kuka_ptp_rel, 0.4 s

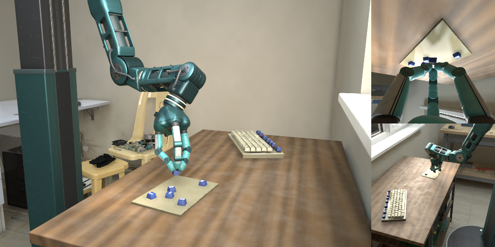R joints 34 17 78 -33 -108 -21, 382 -329 62, 17 -49 -85, 96 -12 26, 1, tips 0 -11 153, 10 6 154, -3 2 150. Torso joints 730. Base. Camera 477 -1101 319, -9 98 -19, 100 9 0

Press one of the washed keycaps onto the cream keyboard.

PTP_REL {A1 -4.74, A2 -2.93, A3 14.11, A4 -1.38, A5 -3.24, A6 -12.33}
GRIP(0.0)
